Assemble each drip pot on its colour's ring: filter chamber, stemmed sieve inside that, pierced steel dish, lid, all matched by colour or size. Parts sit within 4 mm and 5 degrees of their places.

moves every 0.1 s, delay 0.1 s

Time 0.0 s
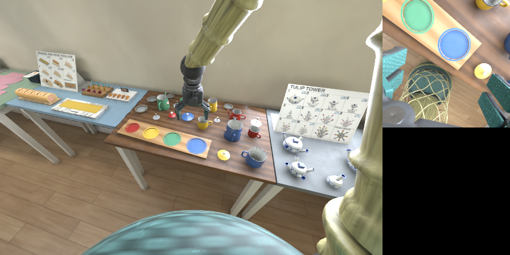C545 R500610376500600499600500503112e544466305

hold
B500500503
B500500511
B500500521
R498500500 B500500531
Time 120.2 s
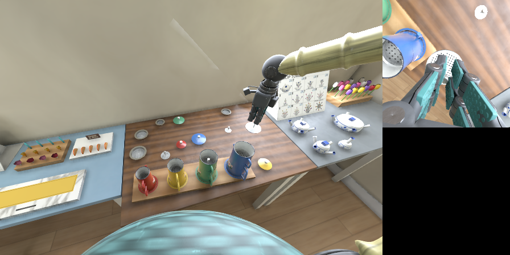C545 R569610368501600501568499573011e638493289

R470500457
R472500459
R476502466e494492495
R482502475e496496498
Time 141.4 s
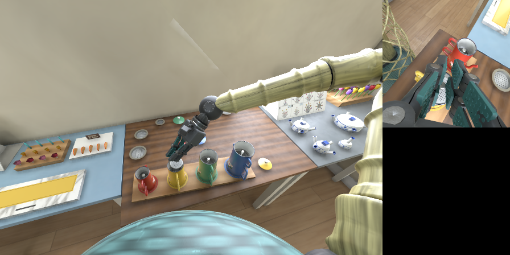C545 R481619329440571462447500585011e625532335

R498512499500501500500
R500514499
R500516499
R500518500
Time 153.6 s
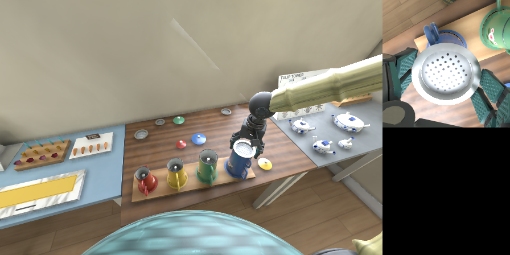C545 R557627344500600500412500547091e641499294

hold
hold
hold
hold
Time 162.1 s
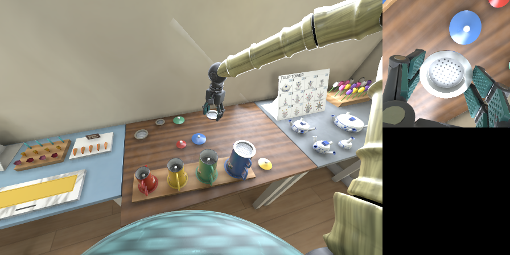C545 R526627397500600501423499563072e602501331

R470500455499496500500
R470500455499497500500
R471500454499497500500
R471500454499496501500e482487496
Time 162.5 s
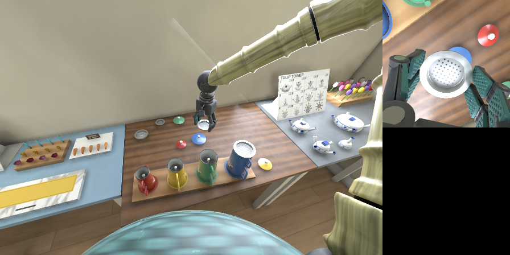C545 R513627377501600501419500559072e593494329

R470500455499496501500e481488497
R471500455499497500500e477488497
R471499455500497500500e474487497
R471499455500496500500e472487496
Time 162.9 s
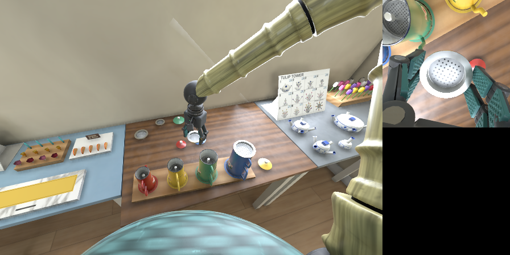C545 R500627357501600501416500555072e582487327

R471500455499496501500
R472500456499497501500
R473500459499497500500
R477502466499497500500
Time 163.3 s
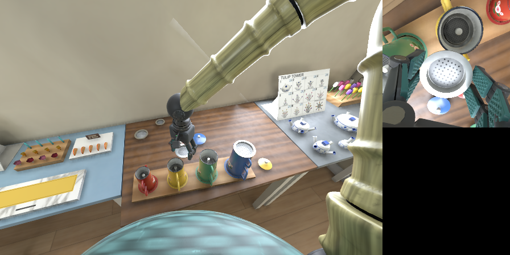C545 R487627337500600501413500550072e567481325

R483502475
R490502486500499501500
R496501494
R499501498
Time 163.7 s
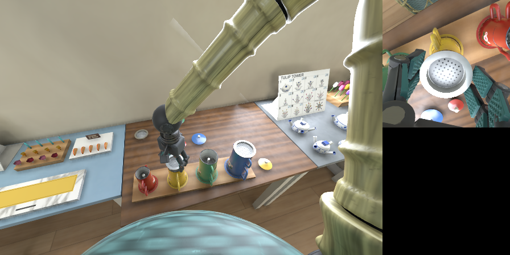C545 R481628328500600501412500548072e560479323

hold
hold
hold
R501502503
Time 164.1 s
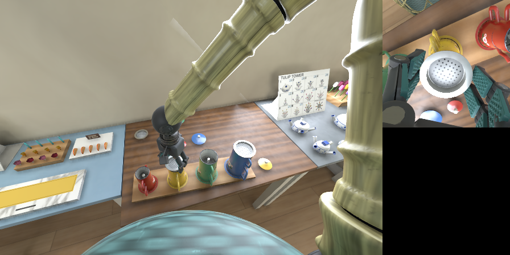C545 R481628328500600501412500548072e560480324

R502506506
R501511505e497508509
R500514502e492508509
R500512500e490504505
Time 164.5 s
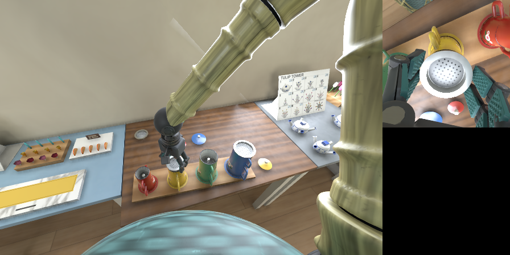C545 R482633329500600500412500548072e558482327

R500507499e493502502
R500503499e497501501
R500501500e499501500
hold
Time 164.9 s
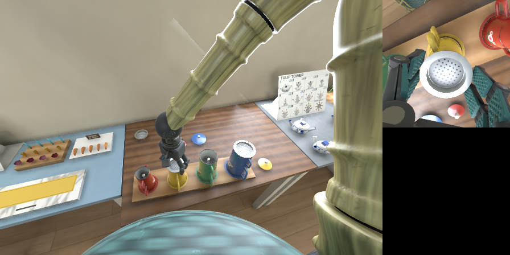C545 R482635329500600501412500548072e557483327

hold
hold
hold
R500500500500500500514
hold
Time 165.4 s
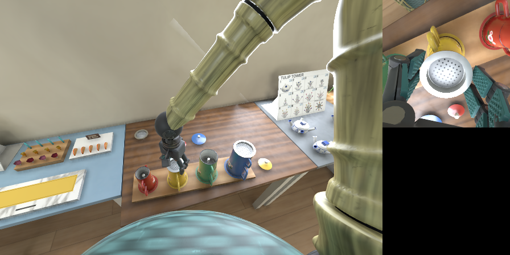C545 R482635329500600501412500548072e557483327

hold
hold
hold
hold
R499495500
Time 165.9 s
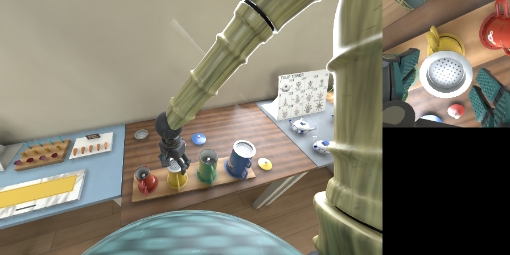C545 R482635329500600501412500548086e557483327

R499491501
R496487505
R490486511499500500522
R482491521
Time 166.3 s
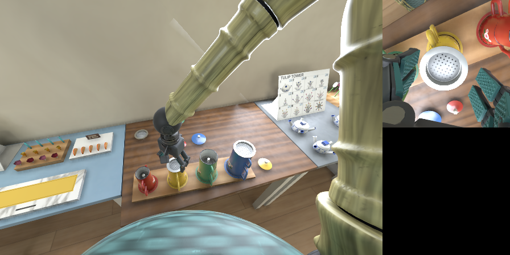C545 R479629332500600500412500548086e560483327

R476498529
R470500535
R466500538
R465500540
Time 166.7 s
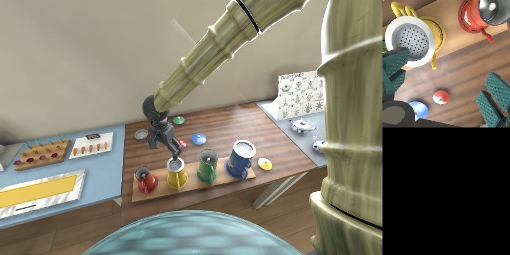C545 R467629347500600499412501548108e555490334

R466501541
R466503540e480523518
R466506540e478526518
R467514539e474528517
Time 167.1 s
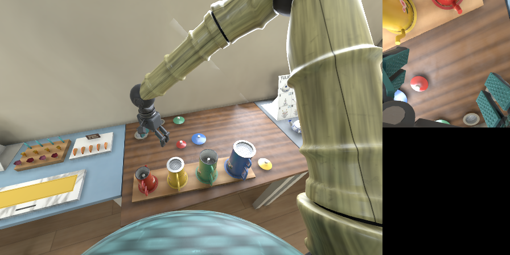C545 R452630365500600499412501548108e545501342

R468522538e471531517
R470528536e470534517
R471531534e471536516
R472533533e471538515
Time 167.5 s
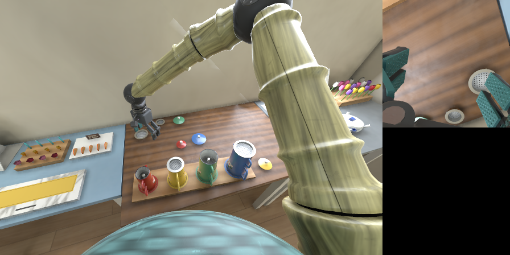C545 R439641381500600499412501548108e533516350

R472534533e471540513
R472535532e471542511
R473534531e472543509
R477530528
